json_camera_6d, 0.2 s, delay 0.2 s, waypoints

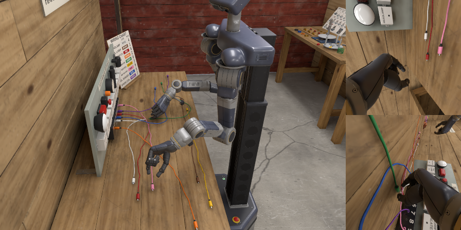R -124 4 1696, -77 55 32, 2 52 -85, 12, tips 15 27 124, 15 66 125, 7 43 74, -10 40 66, -21 39 59. L -75 227 1092, -28 92 -27, 93 19 -31, 13, tips 15 -27 124, 15 -67 125, 7 -44 74, -10 -40 66, -21 -39 60. Base. Camera 1733, 0 -85 -52
{"right": {"position": [-0.124, 0.004, 1.696], "rotation": [0.635, 0.651, 0.416, 0.020, 0.524, -0.851], "gripper": 0.012, "thumb": [0.015, 0.027, 0.124], "index": [0.015, 0.066, 0.125], "middle": [0.007, 0.043, 0.074], "ring": [-0.010, 0.040, 0.066], "little": [-0.021, 0.039, 0.059]}, "left": {"position": [-0.075, 0.227, 1.092], "rotation": [0.238, 0.340, 0.910, 0.930, 0.190, -0.314], "gripper": 0.013, "thumb": [0.015, -0.027, 0.124], "index": [0.015, -0.067, 0.125], "middle": [0.007, -0.044, 0.074], "ring": [-0.010, -0.040, 0.066], "little": [-0.021, -0.039, 0.060]}, "base": [0.000, 0.000, 0.000]}

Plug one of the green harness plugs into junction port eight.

{"right": {"position": [-0.123, 0.016, 1.704], "rotation": [0.641, 0.643, 0.420, 0.036, 0.521, -0.853], "gripper": 0.012, "thumb": [0.015, 0.027, 0.124], "index": [0.015, 0.066, 0.125], "middle": [0.007, 0.044, 0.073], "ring": [-0.010, 0.040, 0.065], "little": [-0.021, 0.039, 0.058]}, "left": {"position": [-0.075, 0.227, 1.092], "rotation": [0.242, 0.345, 0.907, 0.927, 0.193, -0.321], "gripper": 0.014, "thumb": [0.014, -0.026, 0.124], "index": [0.015, -0.067, 0.125], "middle": [0.006, -0.044, 0.073], "ring": [-0.010, -0.040, 0.065], "little": [-0.021, -0.039, 0.059]}, "base": [0.000, 0.000, 0.000]}
